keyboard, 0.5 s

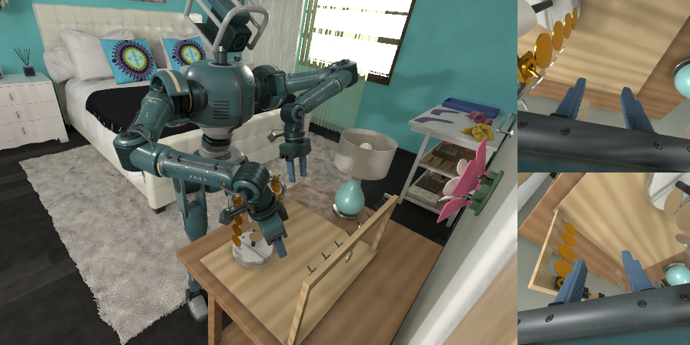R 88 489 491, 37 92 13, -32 -1 95, 50. L 174 476 797, 21 95 -22, 71 1 71, 50. Base. Camera 750, 4 51 86, 100 -9 0

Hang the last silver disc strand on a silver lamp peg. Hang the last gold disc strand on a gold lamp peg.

R> d25 f18 s20 e33 j2 L> d81 f21 s94 k1 l1
